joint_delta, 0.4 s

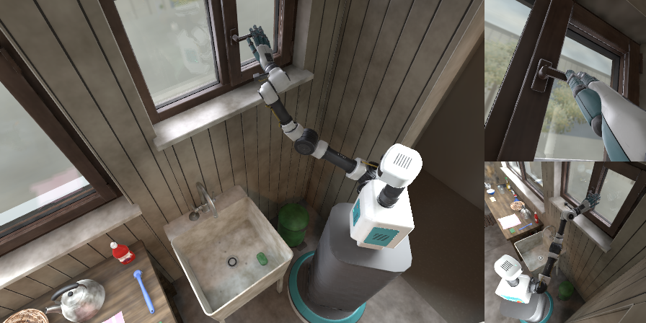R joints 105 10 42 -54 -51 45, 615 -466 1736, 73 -58 -36, 5 -49 87, 31, tips 54 104 75, 27 144 96, 5 157 98, -15 152 88, -40 123 85. Torso joints 447. Camera 366 650 2372, 18 -61 -77, -98 -21 -6

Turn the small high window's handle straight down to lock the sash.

R497479481509442685498t502499500i500499501m498496506r496487515l500500500
